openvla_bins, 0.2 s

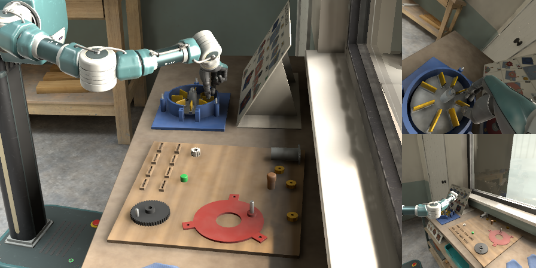R 25 -129 2017, 3 87 49, 20 -49 85, 17, tips 15 31 125, 23 62 126, 6 64 126, -10 40 66, -21 39 59. Base. Camera 906, -3 -88 -47

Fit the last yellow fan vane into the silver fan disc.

127 112 119 128 127 129 44 128 128 128 128 128 128 128 127 128 128 128 128 128 128 128 128 128 128
